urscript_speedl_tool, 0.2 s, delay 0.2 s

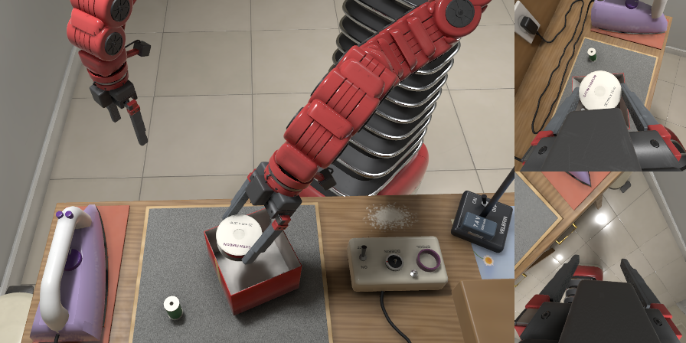R -273 760 653, 0 100 0, -72 0 69, 80. L -38 719 381, -49 84 -22, -41 0 91, 74. Camera 878, -1 82 58, 100 1 0

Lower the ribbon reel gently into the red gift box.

speedl(in_tool([0.000, 0.000, 0.000, 0.00, 0.00, 0.00]), a=5) # right
rq_move(0) # right
speedl(in_tool([0.003, 0.000, 0.004, 0.00, 0.00, 0.00]), a=5) # left
rq_move(26) # left
